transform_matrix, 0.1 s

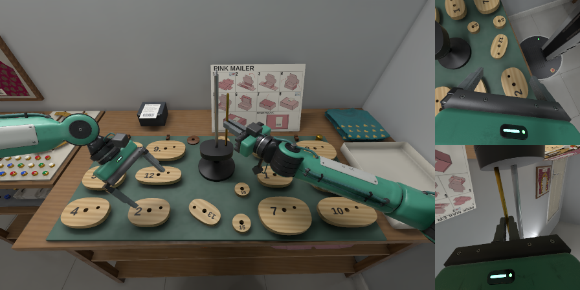R 622 -34 1020, 71 71 2, -71 71 -1, 7. L 438 195 951, -17 -58 -80, -89 44 -13, 107. Base. Head 0 44. Camera 136 1 1397, 72 0 -70, 0 -100 0
right matrix: 0.015 -0.706 0.708 0.622 0.007 0.708 0.706 -0.034 -1.000 -0.006 0.015 1.020; gripper: 0.007
left matrix: -0.432 -0.886 -0.170 0.438 -0.686 0.445 -0.576 0.195 0.585 -0.132 -0.800 0.951; gripper: 0.107
base: 0.000 0.000 0.000
head: 0.003 0.766

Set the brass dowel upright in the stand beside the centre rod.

right matrix: 0.010 -0.706 0.708 0.623 0.011 0.708 0.706 -0.034 -1.000 0.000 0.015 1.018; gripper: 0.000
left matrix: -0.290 -0.948 -0.129 0.429 -0.718 0.305 -0.626 0.207 0.633 -0.089 -0.769 0.929
head: 0.006 0.767
